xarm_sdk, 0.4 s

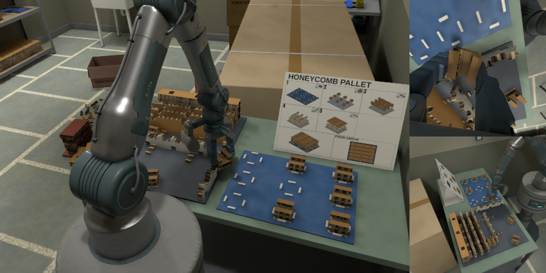R 218 -401 111, 1 1 -100, 8 100 1, 54. Base. Camera -543 114 872, 69 -43 -58, -56 -83 -5
arm.set_servo_cartesian([217.9, -401.0, 110.5, 179.6, 0.6, 175.6])
arm.set_gripper_position(506)
base.move(0.0, 0.0, 0.0)

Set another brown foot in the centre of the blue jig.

arm.set_servo_cartesian([137.8, -464.5, 94.8, 180.1, 0.0, 191.0])
arm.set_gripper_position(451)
